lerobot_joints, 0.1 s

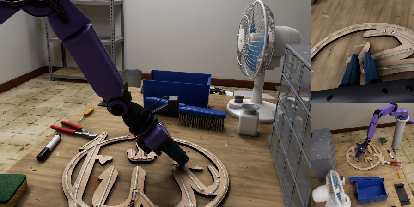R joints 45 -41 74 77 -143 18 -24, 676 -173 36, 66 -23 -72, -33 -94 0, 14. Camera 242 -712 431, 52 78 -35, 84 -54 2
{"j1.pos": 45.1, "j2.pos": -41.3, "j3.pos": 74.1, "j4.pos": 77.2, "j5.pos": -143.3, "j6.pos": 17.7, "j7.pos": -24.1, "grip.pos": 15}

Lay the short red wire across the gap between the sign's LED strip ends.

{"j1.pos": 45.7, "j2.pos": -42.1, "j3.pos": 68.7, "j4.pos": 82.2, "j5.pos": -142.2, "j6.pos": 17.5, "j7.pos": -25.0, "grip.pos": 15}
